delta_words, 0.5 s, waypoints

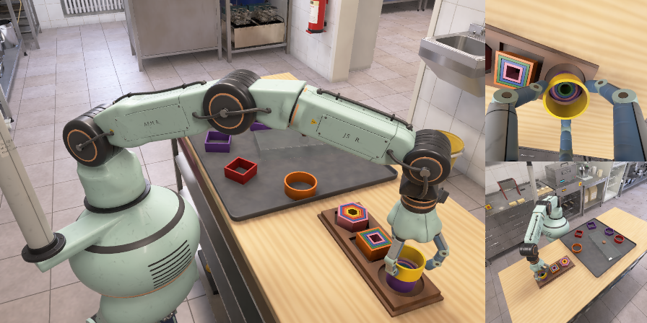R 324 623 559, 8 100 1, 14 0 -99, 64, tips 0 -40 146, 35 20 146, -35 20 146. Base. Camera 705, -1 56 83, 100 1 0

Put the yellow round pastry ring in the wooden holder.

R down 25 close 15t500513497i484491495m516491495 B500500500
